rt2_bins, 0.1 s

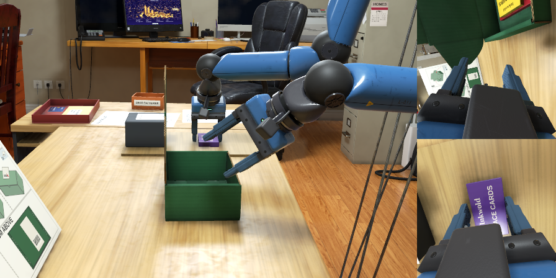R 456 -426 27, 0 -34 -94, -100 1 0, 63. L 464 179 155, 70 -36 -62, -49 38 -78, 64. Base. Camera 542 1072 421, -6 -96 -26, -100 5 2

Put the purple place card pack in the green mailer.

0 128 128 128 128 128 128 141 128 128 128 128 128 128 82 128 128 128
